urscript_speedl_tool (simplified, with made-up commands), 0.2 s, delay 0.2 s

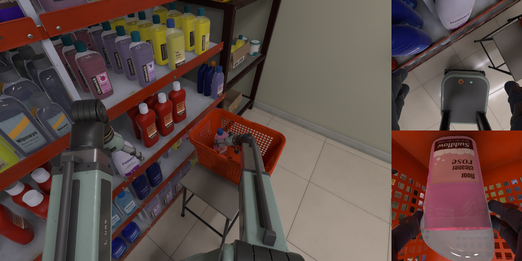R 159 864 766, -38 67 64, -86 0 -51, 84, tips 0 -52 145, 12 49 147, -12 50 147. L -260 542 375, -3 99 10, 95 0 31, 126, tips 0 75 145, 12 -74 147, -12 -74 147. Camera 1513, 0 72 70, 100 0 0

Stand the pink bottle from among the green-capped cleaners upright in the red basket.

right: speedl(in_tool([0.000, 0.000, 0.000, 0.00, 0.00, 0.00]), a=5)
right: rq_move(40)
right: set_thumb([0.000, 0.000, 0.000])
right: set_index([0.000, -0.008, 0.002])
right: set_middle([0.000, -0.009, 0.002])
left: speedl(in_tool([0.000, 0.000, 0.000, 0.00, 0.00, 0.00]), a=5)
left: rq_move(0)
left: set_thumb([0.000, 0.000, 0.000])
left: set_index([0.000, 0.000, 0.000])
left: set_middle([0.000, 0.000, 0.000])
